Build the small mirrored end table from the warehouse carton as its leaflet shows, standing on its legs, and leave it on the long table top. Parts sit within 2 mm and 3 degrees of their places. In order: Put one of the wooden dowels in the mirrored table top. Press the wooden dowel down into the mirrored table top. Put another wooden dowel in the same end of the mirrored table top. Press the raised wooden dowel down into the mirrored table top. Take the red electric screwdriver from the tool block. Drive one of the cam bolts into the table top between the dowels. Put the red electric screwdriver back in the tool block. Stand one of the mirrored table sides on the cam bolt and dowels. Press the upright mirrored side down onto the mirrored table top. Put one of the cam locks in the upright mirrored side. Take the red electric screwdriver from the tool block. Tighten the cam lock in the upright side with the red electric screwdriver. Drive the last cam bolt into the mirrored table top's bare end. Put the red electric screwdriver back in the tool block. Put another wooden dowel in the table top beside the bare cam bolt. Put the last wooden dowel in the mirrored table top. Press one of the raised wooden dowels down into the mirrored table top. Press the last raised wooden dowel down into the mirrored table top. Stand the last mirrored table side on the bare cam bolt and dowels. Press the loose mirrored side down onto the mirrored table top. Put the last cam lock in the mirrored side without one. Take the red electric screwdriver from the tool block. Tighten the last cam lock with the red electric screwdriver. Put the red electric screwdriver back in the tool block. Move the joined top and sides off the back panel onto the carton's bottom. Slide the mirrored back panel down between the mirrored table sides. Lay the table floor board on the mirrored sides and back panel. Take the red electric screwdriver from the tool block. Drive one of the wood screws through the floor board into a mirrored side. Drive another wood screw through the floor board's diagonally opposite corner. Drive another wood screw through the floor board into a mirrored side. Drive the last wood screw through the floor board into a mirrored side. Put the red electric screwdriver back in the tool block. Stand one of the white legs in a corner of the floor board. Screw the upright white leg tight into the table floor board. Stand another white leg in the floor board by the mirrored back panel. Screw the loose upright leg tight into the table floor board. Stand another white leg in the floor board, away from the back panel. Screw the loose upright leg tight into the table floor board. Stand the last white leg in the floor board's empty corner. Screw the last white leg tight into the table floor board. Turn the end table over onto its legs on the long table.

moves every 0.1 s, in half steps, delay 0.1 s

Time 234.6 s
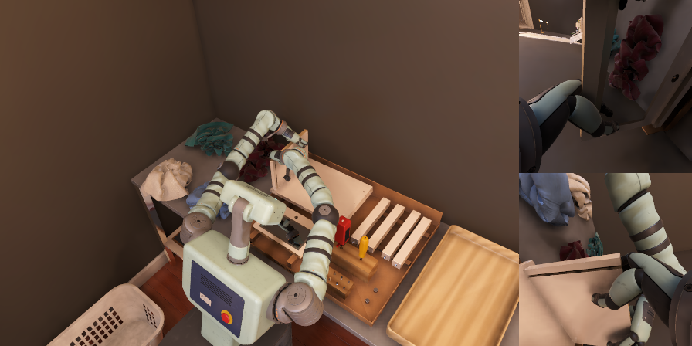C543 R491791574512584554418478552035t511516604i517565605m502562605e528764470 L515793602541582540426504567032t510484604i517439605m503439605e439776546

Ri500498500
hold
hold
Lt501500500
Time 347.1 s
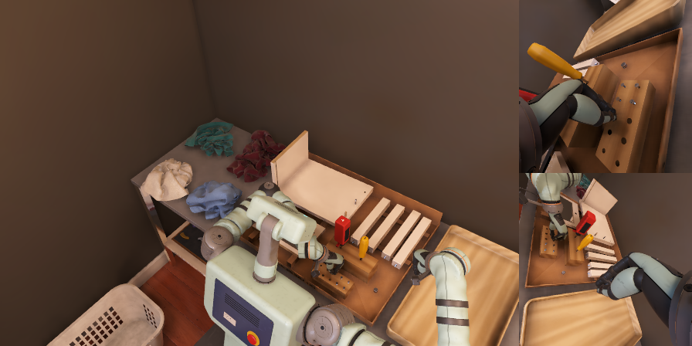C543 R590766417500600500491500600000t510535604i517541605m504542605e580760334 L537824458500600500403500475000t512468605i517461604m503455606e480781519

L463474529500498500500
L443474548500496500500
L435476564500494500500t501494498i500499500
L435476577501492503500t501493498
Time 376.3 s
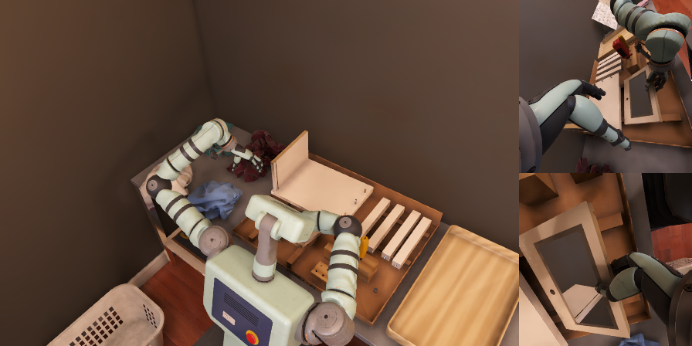C543 R488815505522551583486586451010t515535602i518559604m504557604e545759454 L461760531500600500400500509081t513511603i518411604m504410605e383752506

R504452502483500516500
R505456503477500520500t499518492i499487497
R505460503473500522500
R504462504472500524500
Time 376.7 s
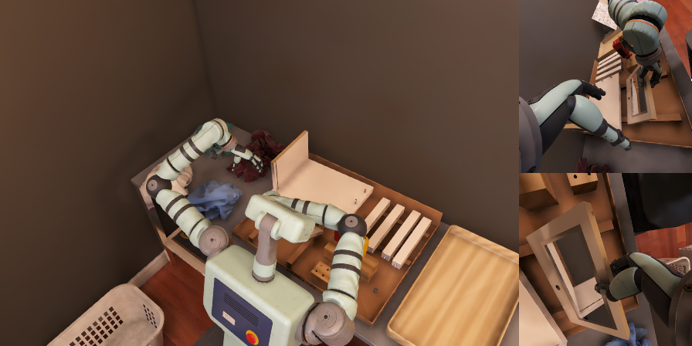C543 R489806506513567573475573437010t515534603i517558604m504556604e548758452 L461760531500600500400500509081t513511603i518411604m504410605e383752506

R504462504471500526500
R505464503471500526500
R507466504470502525500
R507470504470502525500
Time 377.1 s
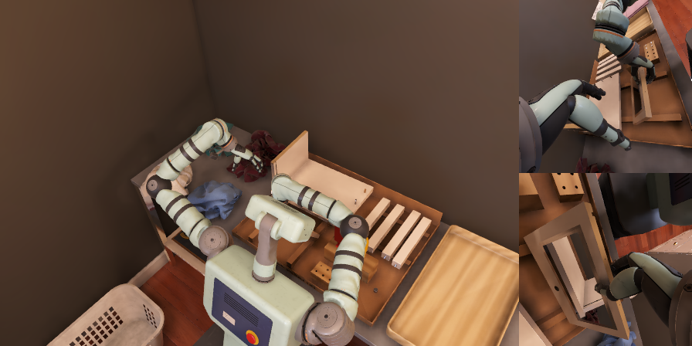C543 R490801507500582558463554424010t515534603i517558605m504556604e549758452 L461760531500600500400500509081t513511603i518411604m504410605e383752506

R504476504471502526500
R504480504474504525500
R505484503475508523500
R504488500479508519500
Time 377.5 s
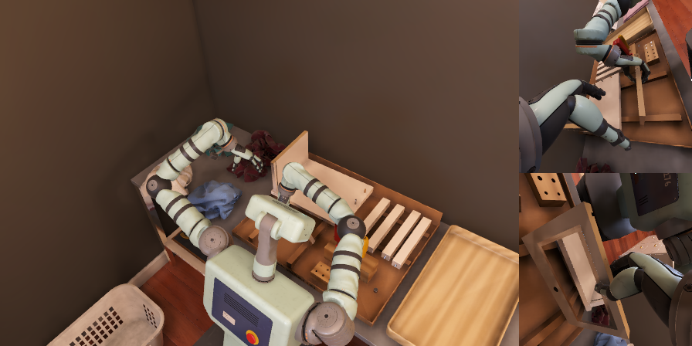C543 R491796508483592536452524416010t514534603i517558605m504556605e547761454 L461760531500600500400500509081t513511603i518411604m504410605e383752506

R503490499484508514500t498519491e488524507
Re490522506
Rt499520490i500486496m500490496
R500496496500500500500
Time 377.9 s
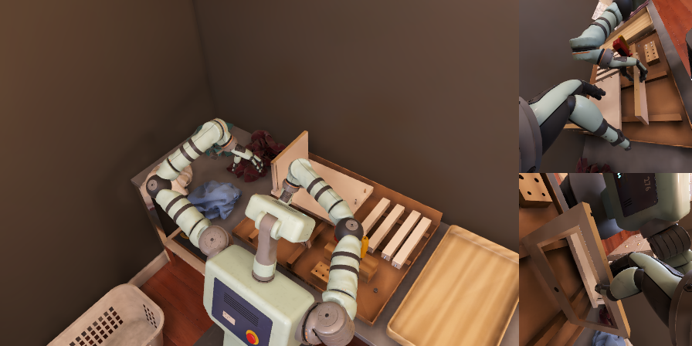C543 R491796508478593530447515416010t514534603i517558605m504556605e545764454 L461760531500600500400500509081t513511603i518411604m504410605e383752506

hold
hold
hold
hold
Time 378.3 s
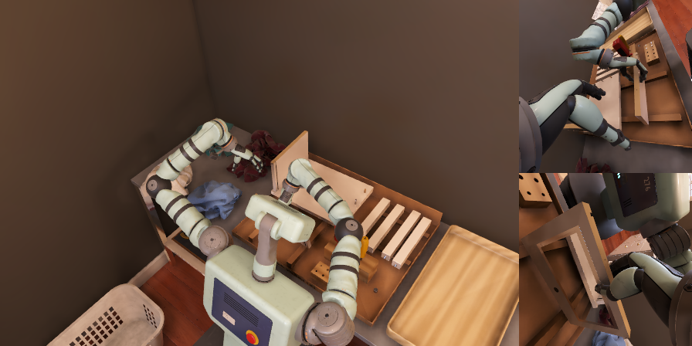C543 R491796508478593530447514416010t514534603i517558605m504556604e545764454 L461760531500600500400500509081t513511603i518411604m504410605e383752506

hold
Rt499524488i500484495m500489496
Rt501531481i500478492m500486494
Rt502532480i500478491
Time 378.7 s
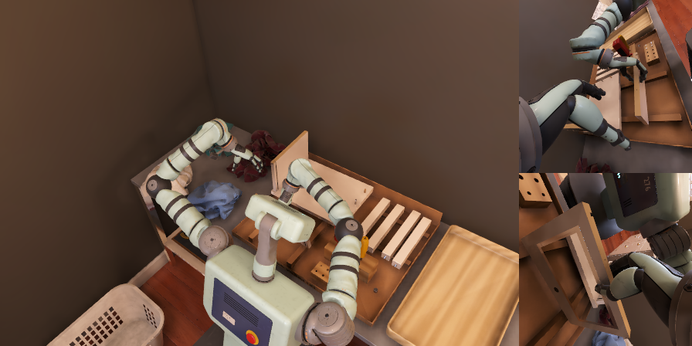C543 R491796508478593530447514416010t514534603i517557605m503556604e545764454 L461760531500600500400500509081t513511603i518411604m504410605e383752506

Rt502533480i500477491m501485494
hold
Rt502533479
Rt500530483i497482494m501489496
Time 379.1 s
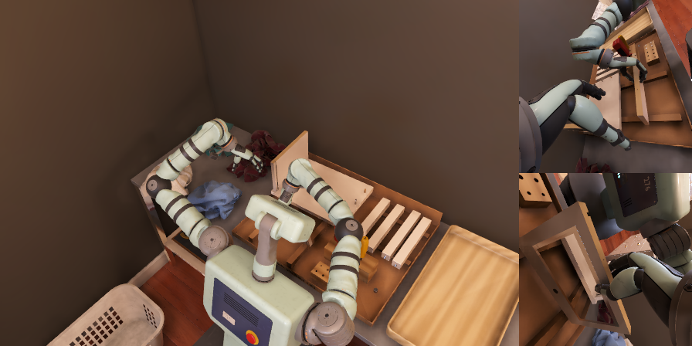C543 R491796508478593530447514416010t513534604i520556605m503556605e545764454 L461760531500600500400500509081t513511603i518411604m504410605e383752506

Rt499518492i497499501m501484495
R500494496
Rm500483494
hold
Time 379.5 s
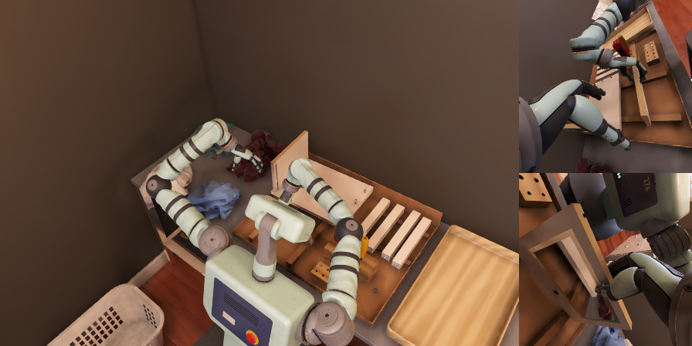C543 R491796508478593530448514416011t512533604i518558606m504556606e545764454 L461760531500600500400500509081t513511603i518411604m504410605e383752506

Rt500518492
Ri499498500
hold
hold
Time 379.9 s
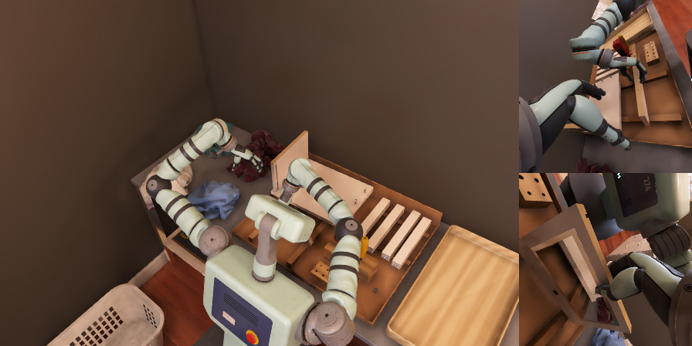C543 R491796508478593530448514416011t512533604i517558606m503555606e545764455 L461760531500600500400500509081t513511603i518411604m504410605e383752506

hold
hold
hold
hold
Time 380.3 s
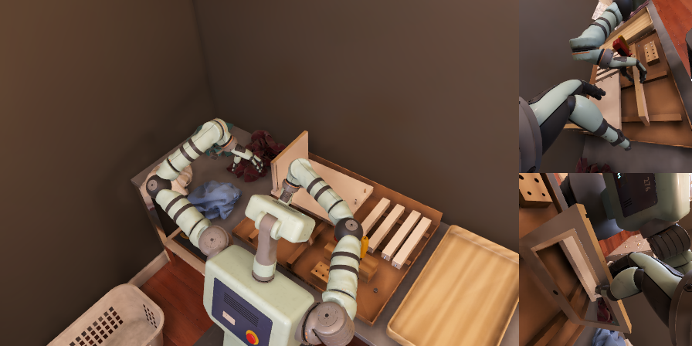C543 R491796508478593530448514416011t512533604i517558606m503555606e545764455 L461760531500600500400500509081t513511603i518411604m504410605e383752506

hold
R500492496501502498500
R500486496503504499500
R501480494503508499500
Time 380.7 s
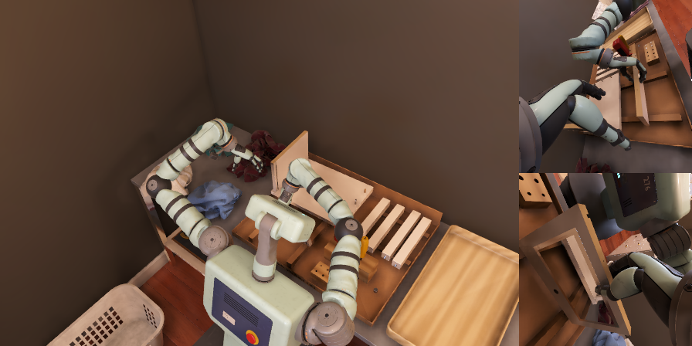C543 R491795508479593530447515417011t513533604i517558606m503555606e545764454 L461760531500600500400500509081t513511603i518411604m504410605e383752506

R499478493504510497500
R499480493504508497500
R499482493504504497500
R500488496503502499500
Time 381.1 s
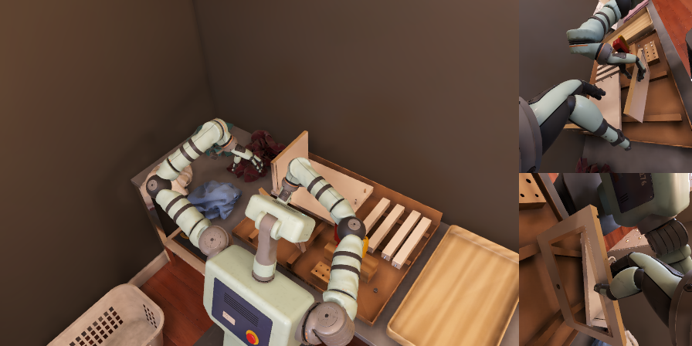C543 R491792508482593533442518420010t515533604i516559607m503553606e547762454 L461760531500600500400500509081t513511603i518411604m504410605e383752506

hold
hold
hold
hold
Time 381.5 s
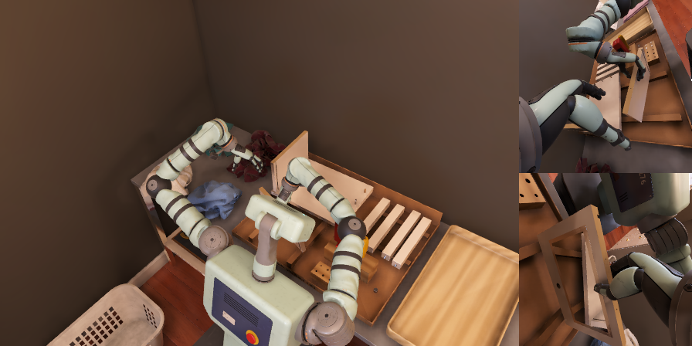C543 R491792508482592534442518421010t515533604i516559607m503553606e547761453 L461760531500600500400500509081t513511603i518411604m504410605e383752506

hold
hold
R501494494
hold
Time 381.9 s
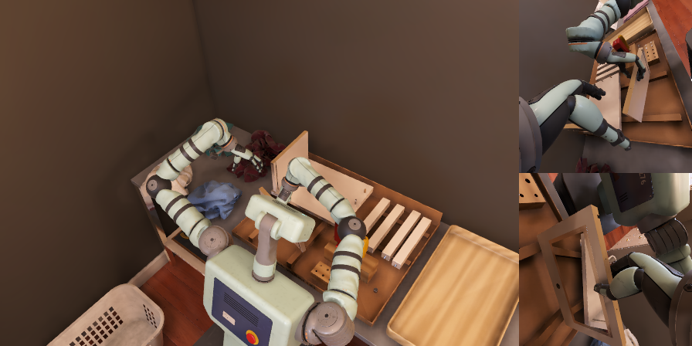C543 R491792508482592534442518421010t515534604i516559607m503553606e547762453 L461760531500600500400500509081t513511603i518411604m504410605e383752506

hold
hold
R500488496499504502500
R500480496498510504500
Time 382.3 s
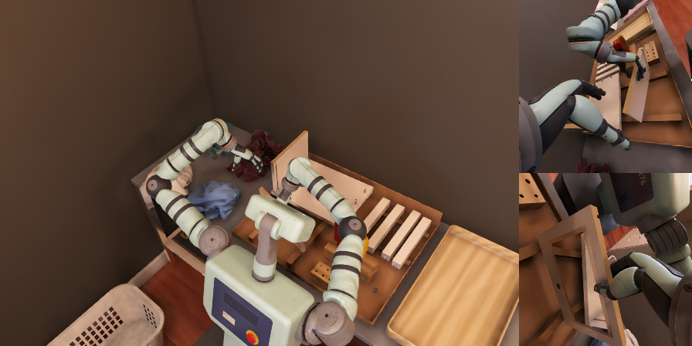C543 R491791507482592534442518421010t515533604i516559607m503553606e548762453 L461760531500600500400500509081t513511603i518411604m504410605e383752506

R502468496497518505500
R502456496495524506500
R507450495494526508500
R515450492496528509500
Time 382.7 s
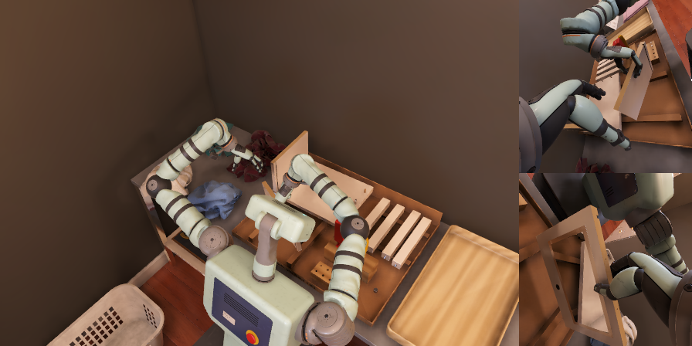C543 R491783507484593533428512432010t515533604i516559607m503553606e550758452 L461760531500600500400500509081t513511603i518411604m504410605e383752506

R532450489496532507500e533500487
R549448486498532504500e538512486
R563452491501532503500e543512481
R567456495501532503500e543502477
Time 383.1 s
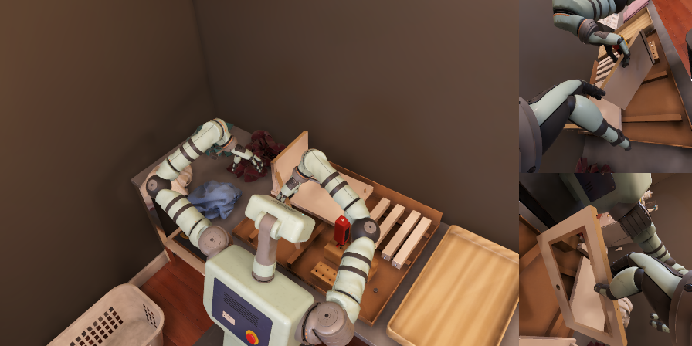C543 R499774506488593535415508448010t515534604i516559607m503554606e557758449 L461760531500600500400500509081t513511603i518411604m504410605e383752506

R569458501499532502500
R570458508500532500500
R570462512502532501500
R570464517502532501500
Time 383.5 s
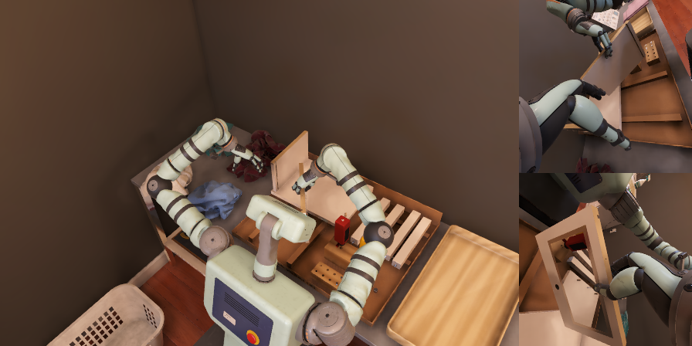C543 R515766508496593537405507471010t515534604i516559607m503553606e566756443 L461760531500600500400500509081t513511603i518411604m504410605e383752506

R569466523502534501500
R567468527502534501500
R565470530502536501500
R564472534502538501500
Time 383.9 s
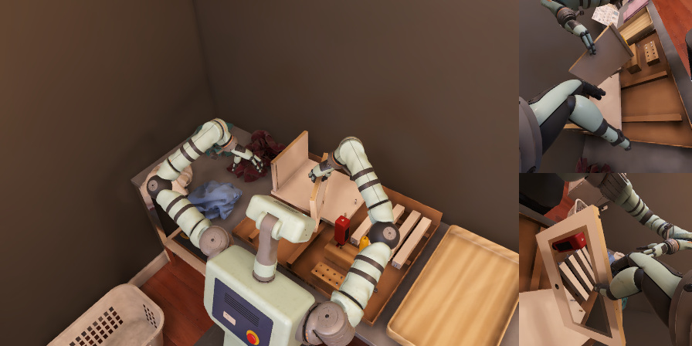C543 R531760514504592538400506497010t515534604i516559607m503554606e569752440 L461760531500600500400500509081t513511603i518411604m504410605e383752506

R563476536502538501500
R561482535502536501500
R563488531502530501500
R566498524503520499500
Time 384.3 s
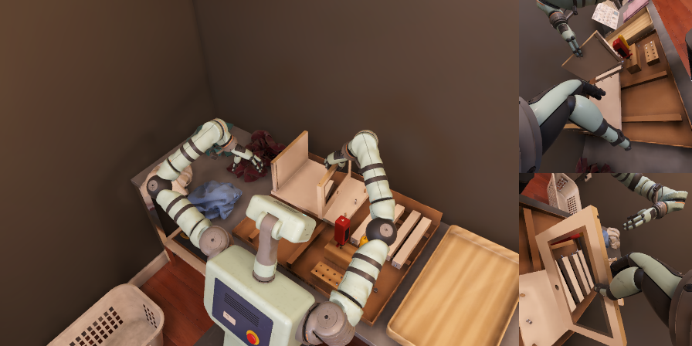C543 R547757524513593535404504526010t515534604i516559607m503553606e565748441 L461760531500600500400500509081t513511603i518411604m504410605e383752506

R571508515503510499500
R573514505501504498500
R573522492
R569530483
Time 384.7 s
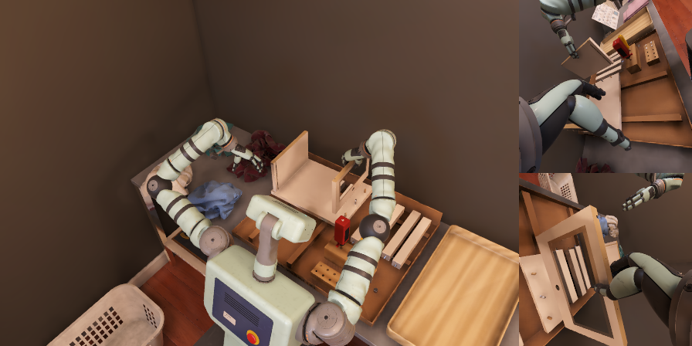C543 R564761526515593535405504531010t515534604i516559607m503554606e562748443 L461760531500600500400500509081t513511603i518411604m504410605e383752506

R570532477
R568530471
R563530468
R554528467
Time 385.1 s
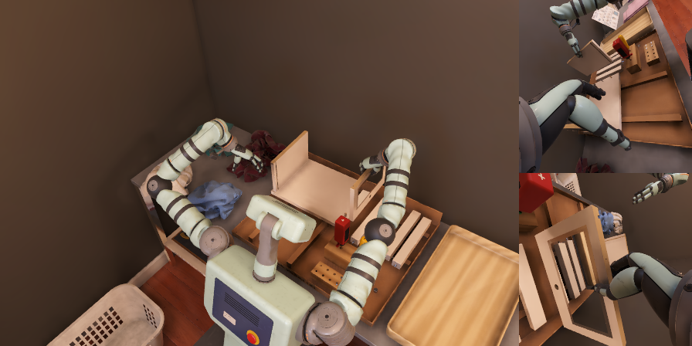C543 R578767523515592535405504531010t515534604i516559607m503554606e565751442 L461760531500600500400500509081t513511603i518411604m504410605e383752506

R540520473
R526510479
R509502487
R498498490
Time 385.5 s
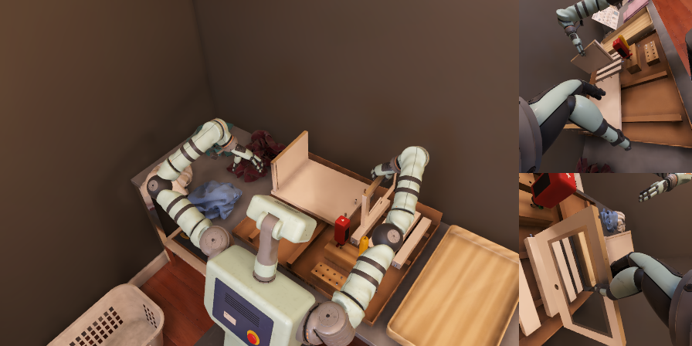C543 R586772519515592535405504531010t515534604i516559607m503554606e571754439 L461760531500600500400500509081t513511603i518411604m504410605e383752506

hold
hold
hold
hold
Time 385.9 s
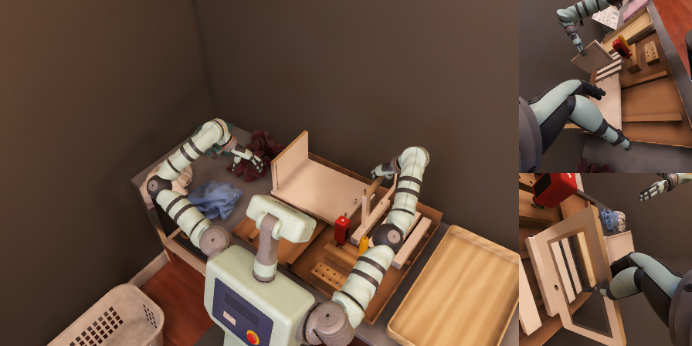C543 R586772519516592535405504531010t515534604i516559607m503554606e571754439 L461760531500600500400500509081t513511603i518411604m504410605e383752506

B500501500
B500509500
B499524500
B499539500
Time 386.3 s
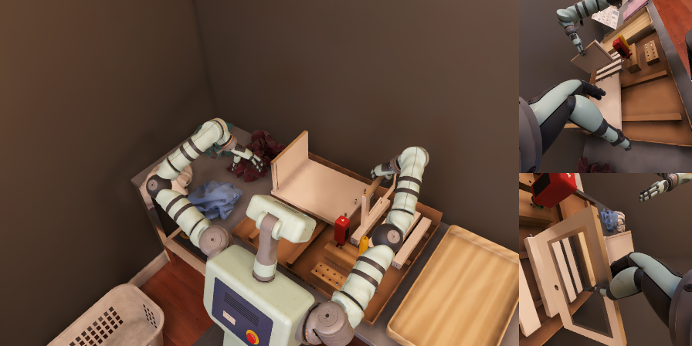C543 R585772520515592535405504531010t515534604i516559607m503554606e570754440 L460760532499600500400499509081t513511603i518411604m504410605e381752507

B499546500
B499546500
B499538500
B499523500
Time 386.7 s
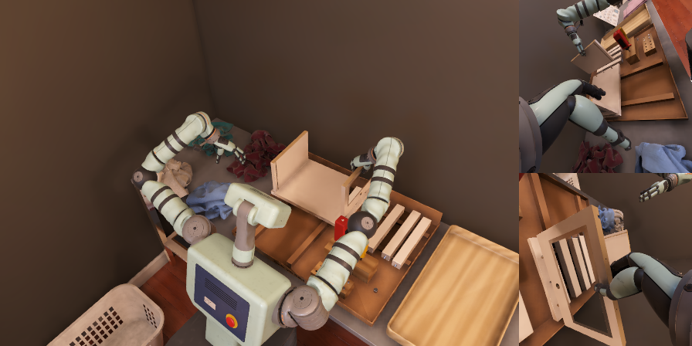C543 R567772534516592534405505531010t515534604i516559607m503554606e555754451 L443761546500600499400500509081t513511603i518411604m504410605e367752519

hold
hold
hold
hold
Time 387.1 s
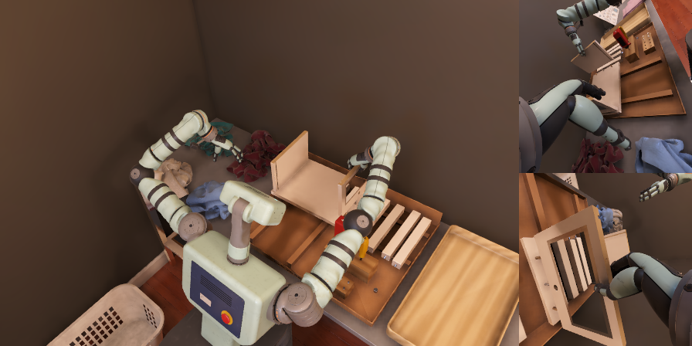C543 R567772534515592535405504531010t515534604i516559607m503554606e551755454 L442760546499600500400499509081t513511603i518411604m504410605e363752523

hold
hold
hold
hold
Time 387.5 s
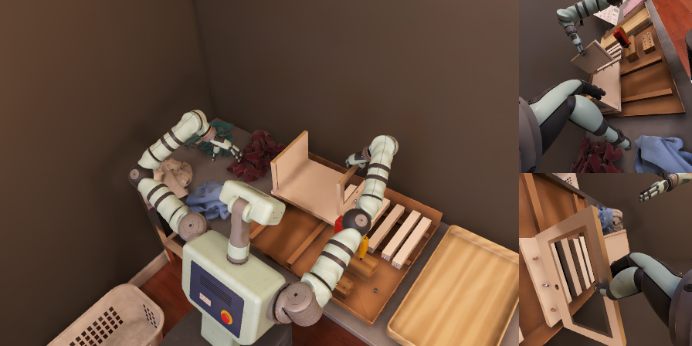C543 R565772536516592535405505531010t515534604i516559607m503554606e551754455 L440760548500600499400500509081t513511603i518411604m504410605e362752522

hold
hold
hold
hold
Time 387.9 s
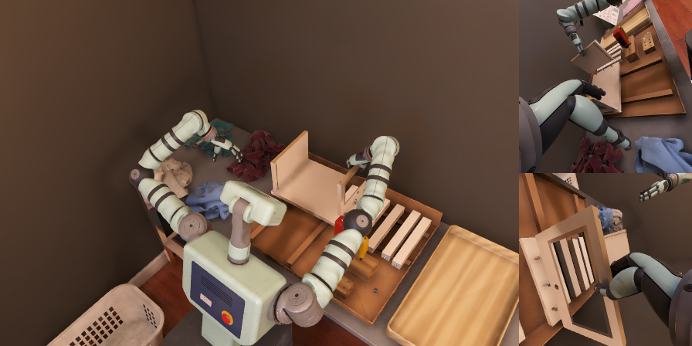C543 R566772535515592535405504531010t515534604i516559607m503554606e551754455 L441760547500600500400500509081t513511603i518411604m504410605e363752522

hold
hold
hold
R498500490502500501500
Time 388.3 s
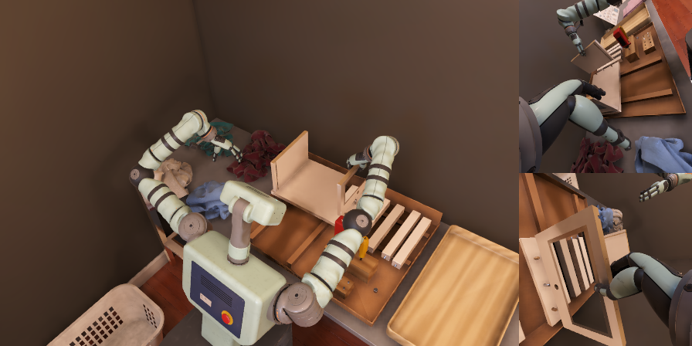C543 R566772535515592535405504531010t515534604i516559607m503554606e551754455 L441760547500600500400500509081t513511603i518411604m504410605e363752522

R501506489
R504512488503500504500
R506514487504498504500
R504510488503498504500
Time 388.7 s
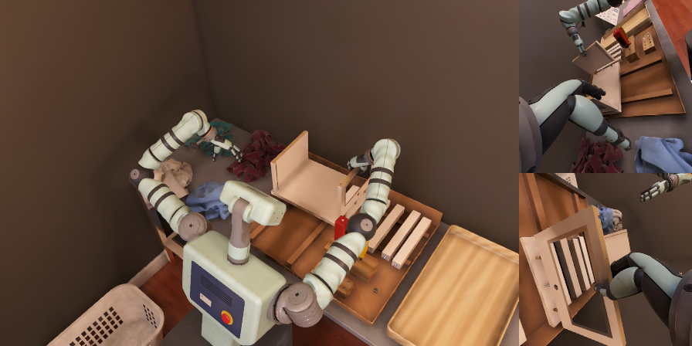C543 R567775534514592536405502531010t515534604i516559607m503554606e554757453 L441760547500600500400500509081t513511603i518411604m504410605e363752522

R503506490503500504500
hold
R497498492
hold
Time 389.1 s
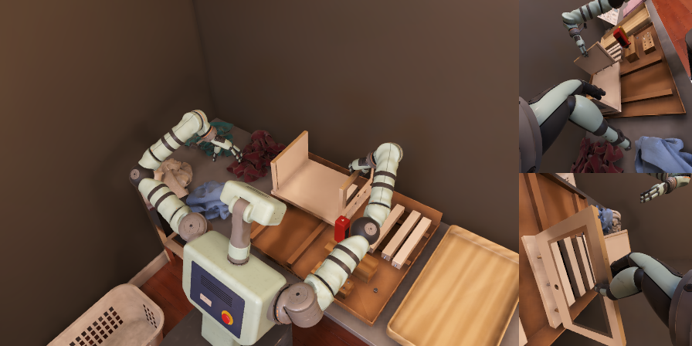C543 R568777534512592538405500530010t515534604i516559607m503554606e557760451 L441760547500600500400500509081t513511603i518411604m504410605e363752522

hold
hold
hold
hold
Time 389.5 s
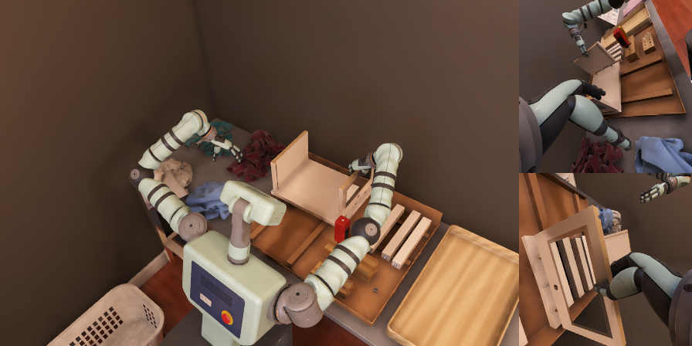C543 R568777534512592538405500530010t515534604i516559607m503554606e557761451 L441760547500600500400500509081t513511603i518411604m504410605e363752522

R495494493
hold
hold
hold
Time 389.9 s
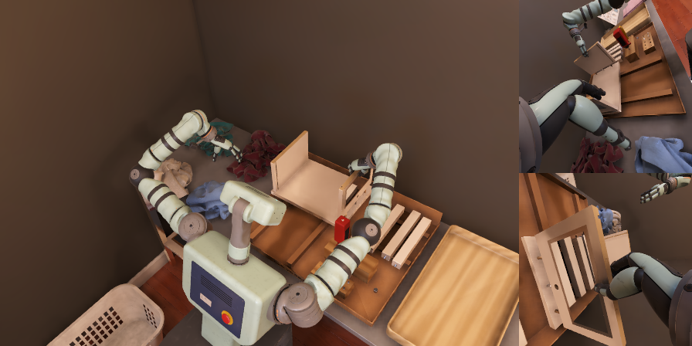C543 R567777534512592538405500530010t515534604i516559607m503554606e558761451 L441760547500600500400500509081t513511603i518411604m504410605e363752522

R498494495
R497496496
R497498496
R498500495
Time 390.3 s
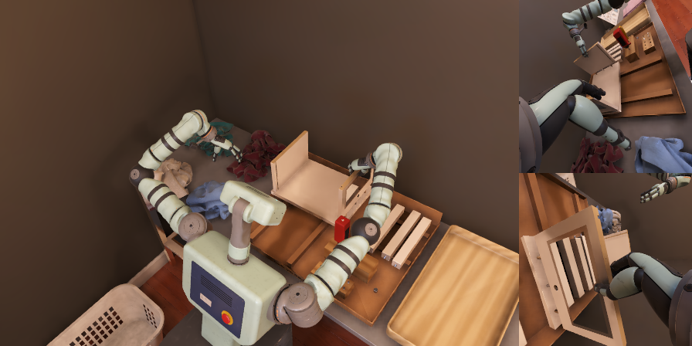C543 R567778534512592538405500530010t515534604i516559607m503554606e557761451 L441760547500600500400500509081t513511603i518411604m504410605e363752522

R497502492
R497502492
R498502495
R498502495
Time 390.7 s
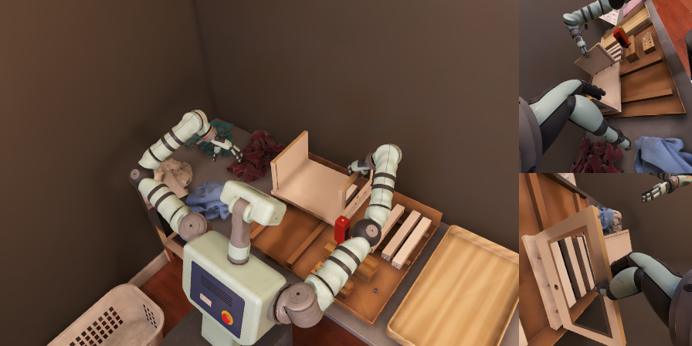C543 R567779534512592538405500530010t515534604i516559607m503554606e558762450 L441760547500600500400500509081t513511603i518411604m504410605e363752522

hold
hold
hold
hold
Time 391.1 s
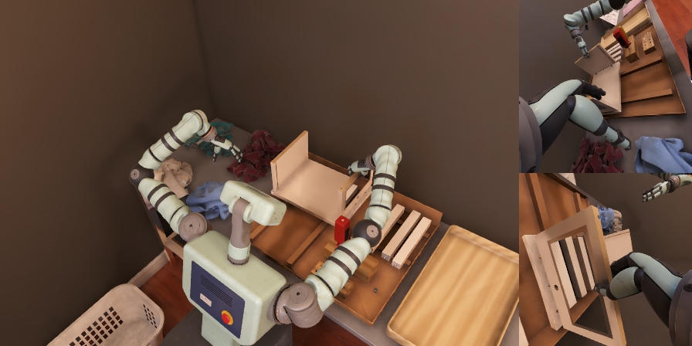C543 R567780534512592538405500530010t515534604i516559607m503554606e558762450 L441760547500600500400500509081t513511603i518411604m504410605e363752522

hold
R496496494
R496498494
R499500493
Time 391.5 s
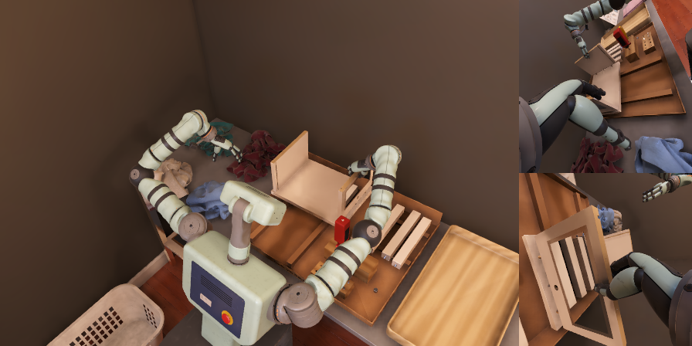C543 R567780534512592538405500530010t515534604i516559607m503554606e558763450 L441760547500600500400500509081t513511603i518411604m504410605e363752522

R498502495
R496502494
R496500494
hold
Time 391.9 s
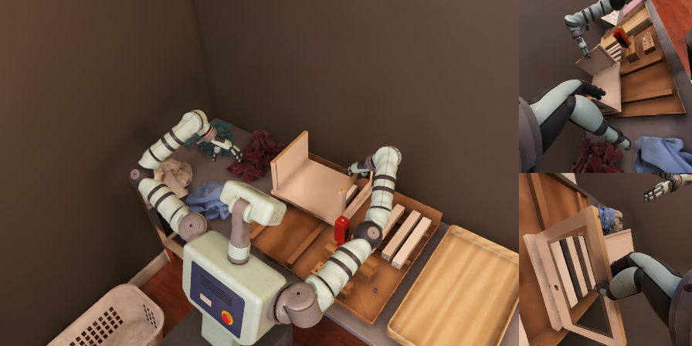C543 R567781534512592538405500530010t515534604i516559607m503554606e559764450 L441760547500600500400500509081t513511603i518411604m504410605e363752522

hold
hold
hold
hold
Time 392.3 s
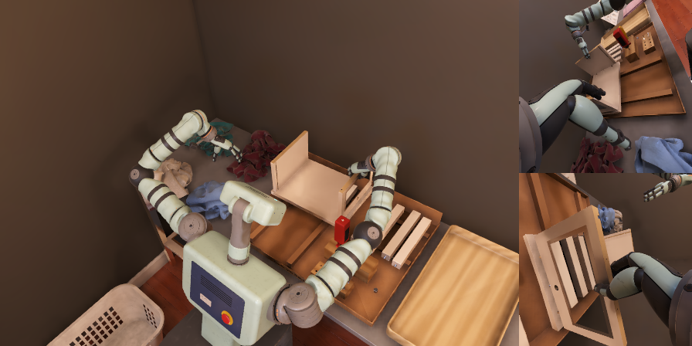C543 R567781534512592538405500530010t515534604i516559607m503554606e559764450 L441760547500600500400500509081t513511603i518411604m504410605e363752522

hold
R498500495
R498502495
R498504495
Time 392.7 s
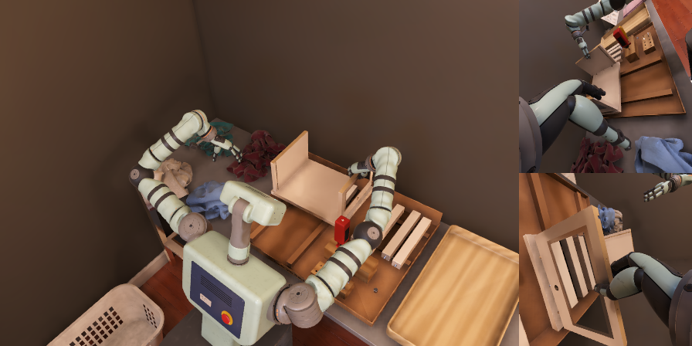C543 R567781534512592538405500530010t515534604i516559607m503554606e559764450 L441760547500600500400500509081t513511603i518411604m504410605e363752522

R498504495
R500504496
hold
hold
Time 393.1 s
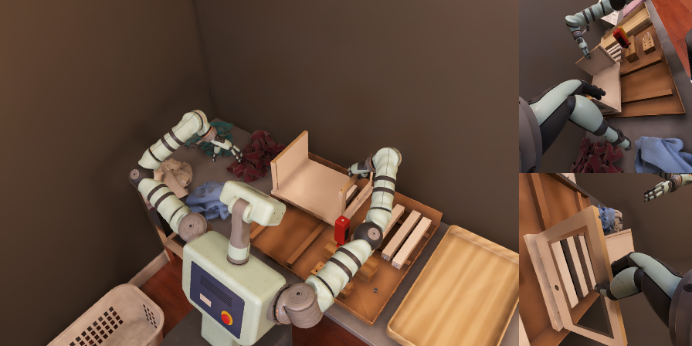C543 R567782534512592538405500530010t514534604i516559607m503554606e559764450 L441760547500600500400500509081t513511603i518411604m504410605e363752522

hold
hold
R499506497t499509497i500498500m501493498
Rt500499500i500499500m500499500
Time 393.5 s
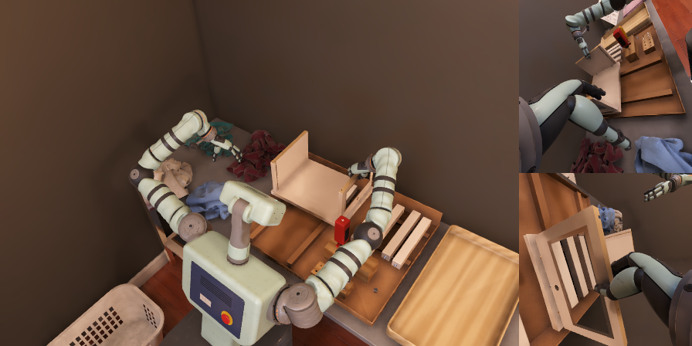C543 R567782534512592538405500530010t515534604i516559607m503554606e559764450 L441760547500600500400500509081t513511603i518411604m504410605e363752522

Ri500501500m500501500
Rt500499500i500502500m500502500
Rt500499500i500503500m500502500
R498496495t500498500i500503500m500503500
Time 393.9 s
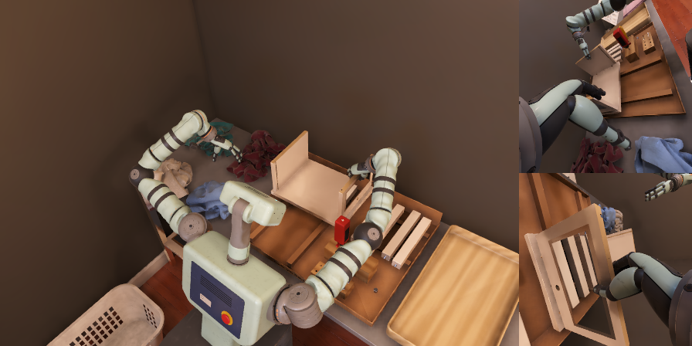C543 R567783534512592538405500530015t515531604i516561607m502556606e559765450 L441760547499600500400500509081t513511603i518411604m504410605e363752522

Rt499488500i500506499m500507499
Rt498484500i501503499m501506499
Rt498488500i501500499
Rt499495500i501497500m501501500
